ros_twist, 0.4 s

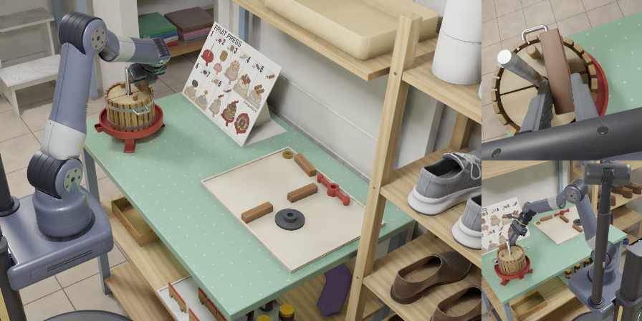R 484 340 1061, 4 65 -76, 100 -4 2, 24. Base. Camera -313 -1351 2093, 47 66 -59, 82 -57 2

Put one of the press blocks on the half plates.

twist: {linear: {x: -0.006, y: 0.001, z: -0.010}, angular: {x: 0.03, y: 0.01, z: 0.00}}
gripper: {position: 0.000}
cmd_vel: {linear: {x: 0.000, y: 0.000}, angular: {z: 0.000}}
